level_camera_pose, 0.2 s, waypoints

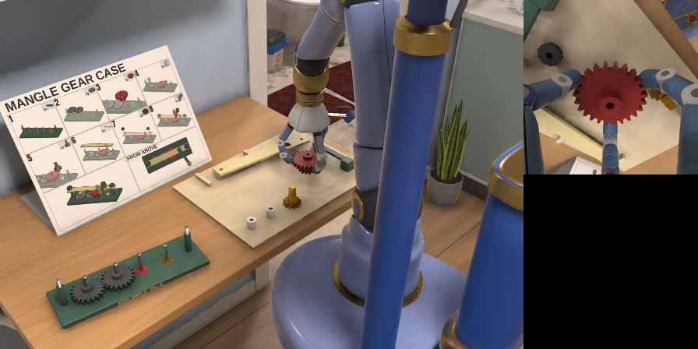R 94 766 1146, 0 100 0, -58 0 -81, 68, tips 0 -42 146, 36 21 146, -36 20 146. Base. Camera 843, -1 58 82, 100 1 0
R523691537500600500442500419068t500500500i500500500m500500500 B500500500

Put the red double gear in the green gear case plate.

R521688535500600500442500419053t500513497i482490494m519489495
